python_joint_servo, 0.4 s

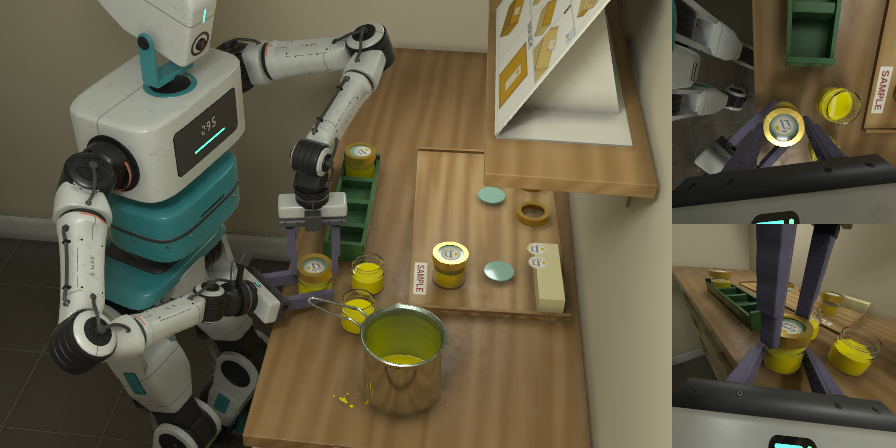R joints 62 54 -110 127 -43 -19 -82, 366 12 22, 40 85 -34, 90 -43 0, 65. L joints 107 14 -107 108 102 -73 30, 366 11 75, 0 0 -100, 86 51 0, 70. Torso joints 367. Base. Camera 1087 -1220 1290, -38 69 -61, 88 47 -1
right.servo_j([1.077, 0.935, -1.925, 2.215, -0.743, -0.328, -1.439])
right.gripper.move(0.065)
left.servo_j([1.873, 0.251, -1.872, 1.889, 1.788, -1.273, 0.524])
left.gripper.move(0.070)
torso.move(0.367)
base.move(0.000, 0.000, 0.000)

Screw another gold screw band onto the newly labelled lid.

right.servo_j([1.083, 0.935, -1.929, 2.215, -0.735, -0.326, -1.440])
right.gripper.move(0.054)
left.servo_j([1.813, 0.267, -1.819, 1.888, 1.742, -1.326, -0.311])
left.gripper.move(0.060)
